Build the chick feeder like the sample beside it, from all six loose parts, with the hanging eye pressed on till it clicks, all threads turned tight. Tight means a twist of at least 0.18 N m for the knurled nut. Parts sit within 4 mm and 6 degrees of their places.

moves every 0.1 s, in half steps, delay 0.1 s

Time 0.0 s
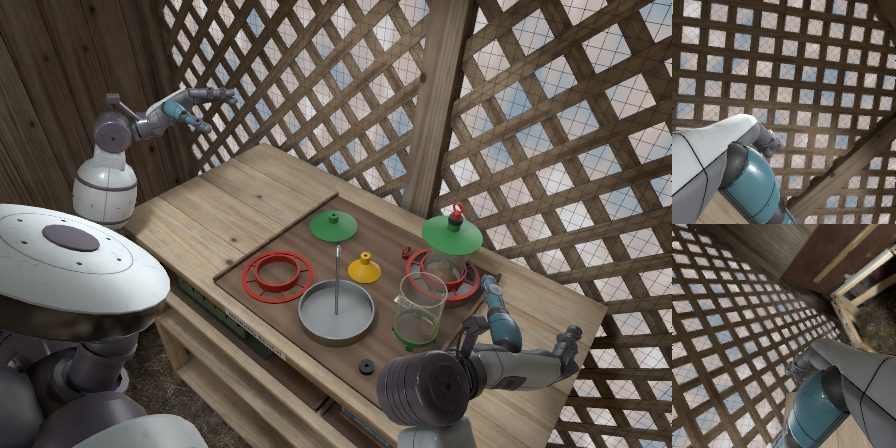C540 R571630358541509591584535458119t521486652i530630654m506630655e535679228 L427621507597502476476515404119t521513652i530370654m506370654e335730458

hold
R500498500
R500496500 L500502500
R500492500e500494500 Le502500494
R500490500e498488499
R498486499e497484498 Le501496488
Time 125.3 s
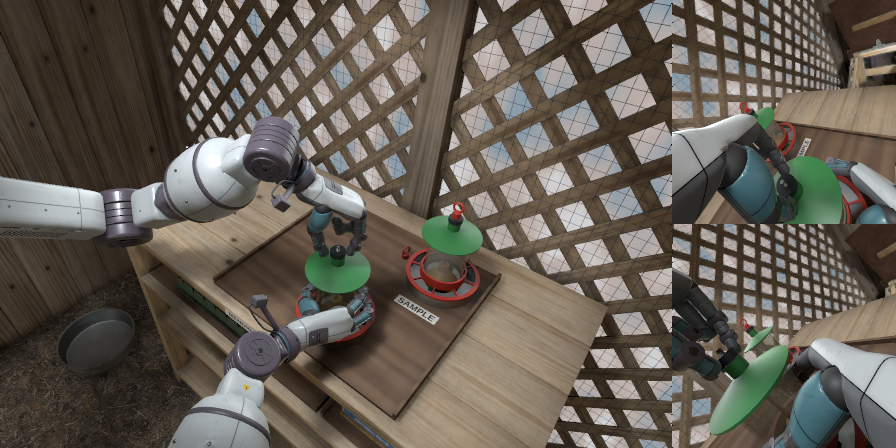C540 R500679410515530594599500484091t522504653i529618657m507614655e435666254 L501649413500600500402500481019t521471653i525419656m509444587e384654442

Lt502487498i501514497
Lt498489498i502514497
Lt497489498i503514497
Lt496488498i505514497
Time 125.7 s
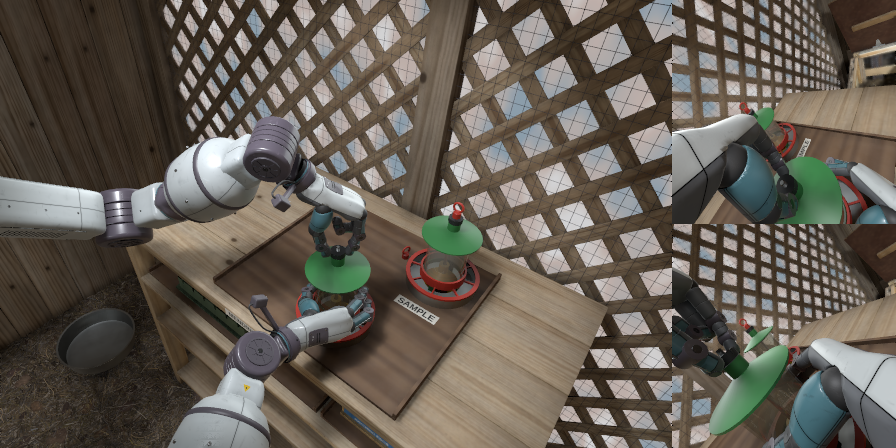C540 R500679410515530594599500484091t522504653i529618657m507614655e435666254 L502649413500600500402500481014t521467653i524421656m509444587e384654442

Lt495487498i505515496
Lt495486498i505515496
Lt496485498i504516496
Lt498485498i503516496
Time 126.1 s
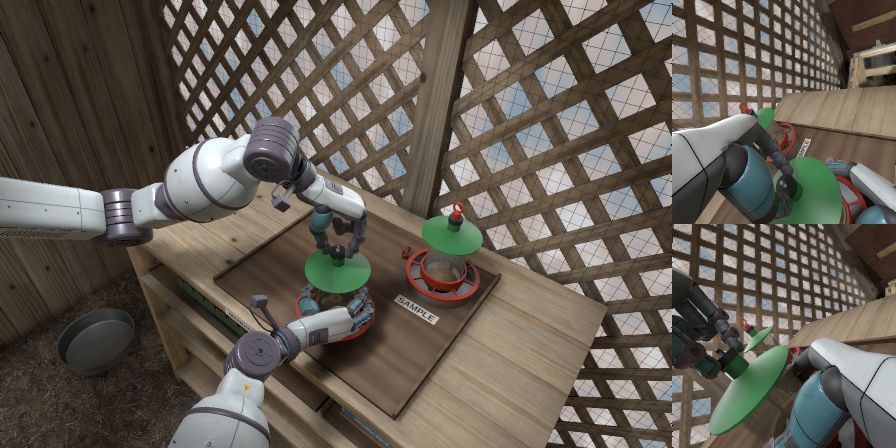C540 R500679410515530594599500484091t522504653i529618657m507614655e435666254 L502649413500600500402500481010t512464653i532424656m509444587e384654442

Lt500485498i501516496
Lt502486499
Lt496499501i504502500
Lt495502500i505498500
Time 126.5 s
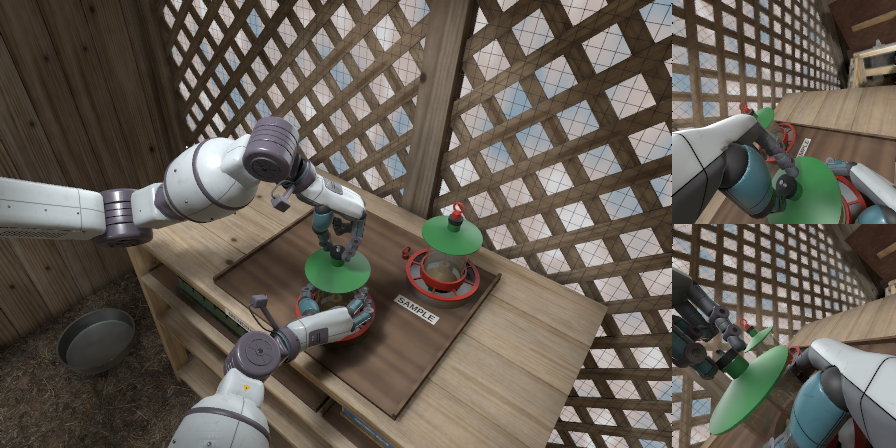C540 R500679410515530594599500484091t522504653i529618657m507614655e435666254 L501649413500600500402500481001t505459653i540430656m509444587e384654442

Lt496504500i503497500
Lt503507500i497493500
Lt511510500i489491500
Lt517510500i484491500
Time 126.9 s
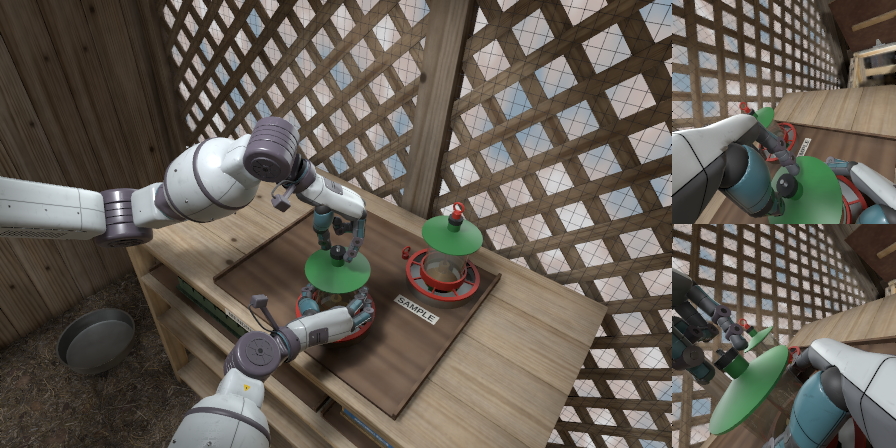C540 R500679410515530594599500484091t522504653i529618657m507614655e435666254 L501649414500600500402500481009t504464653i540426656m509444587e384654442

Lt515506500i486495500
Lt510499499i492502499
Lt504491498i497510498
Lt502486498i500514498
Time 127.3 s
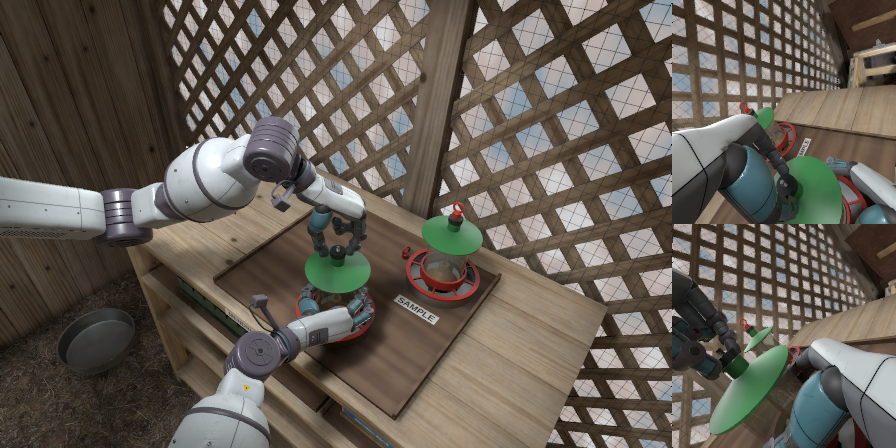C540 R500679410515530594599500484091t522504653i529618657m507614655e435666254 L502649413500600500402500481015t522468653i524421655m509444587e384654442

Lt498489498i501513497
L500502500t498490498i503513497
Rt498511500 Lt497489498i504513497
Lt496488498i506513496
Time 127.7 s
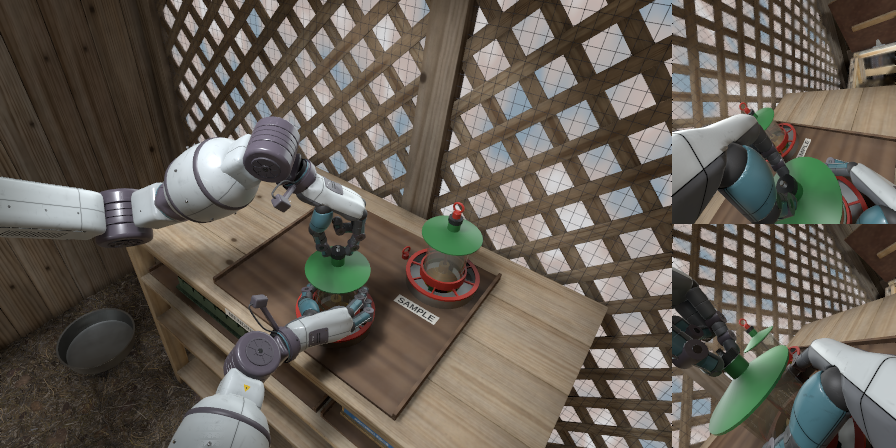C540 R500679410515530594599500484091t522504653i529618657m507614655e435666254 L502649413500600501402500481012t519466653i525423656m509444587e384654442

Lt495487498i505514496
Lt495486498i505515496
Lt497485498i504515496
Lt498485499i502515497
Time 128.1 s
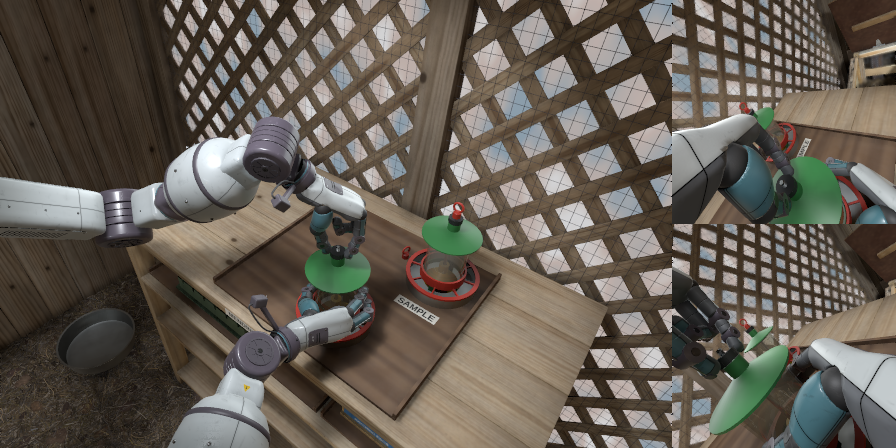C540 R500679410515530594599500484091t523505653i529618657m507614655e435666254 L502649413500600500402500481008t511463653i534426656m509444587e384655442

Lt501485499i500515497
Lt496498500i503503500
Lt495501500i504500500
Lt496502500i504498500
